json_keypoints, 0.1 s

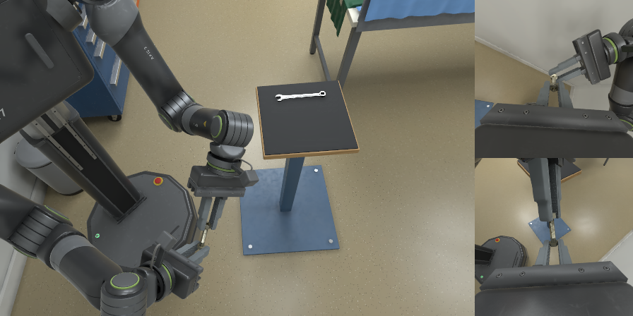R 548 31 157, -7 69 -72, 97 20 11, 16. L 533 77 198, 22 -68 -69, -46 -70 55, 16. Camera 751 -19 824, -38 35 -86, 74 67 -5
{"right": {"points": [555.6, -52.7, 243.4, 530.3, 27.0, 155.4, 565.1, 34.3, 159.3]}, "left": {"points": [506.9, 159.7, 281.1, 524.9, 64.9, 207.5, 541.4, 90.1, 187.9]}}

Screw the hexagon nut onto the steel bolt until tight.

{"right": {"points": [555.7, -52.2, 243.1, 537.9, 29.3, 156.2, 557.7, 33.4, 158.4]}, "left": {"points": [507.3, 160.2, 281.3, 525.2, 72.6, 200.6, 541.4, 83.1, 195.3]}}
